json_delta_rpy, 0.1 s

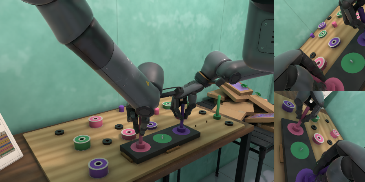R 411 -90 95, 0 0 -100, 75 66 0, 0, tips 10 40 122, 24 53 123, 6 58 124, -14 43 57. L 428 100 98, 1 0 -100, -91 41 -1, 0, tips 17 -39 123, 24 -57 125, 6 -55 124, -14 -43 56. Camera -78 562 447, 72 -63 -31, -66 -75 0

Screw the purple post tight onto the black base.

{"right": {"position": {"x": -1.6, "y": 0.8, "z": -1.1}, "rotation": {"roll": 0.2, "pitch": 0.1, "yaw": 2.1}}, "left": {"position": {"x": -0.8, "y": -0.4, "z": 0.0}, "rotation": {"roll": 0.0, "pitch": -0.1, "yaw": 1.5}, "thumb": {"thumb_x": 0.2, "thumb_y": -2.0, "thumb_z": -1.5}, "index": {"index_x": 0.0, "index_y": 2.0, "index_z": -1.4}, "middle": {"middle_x": 0.0, "middle_y": 1.3, "middle_z": -1.0}}}
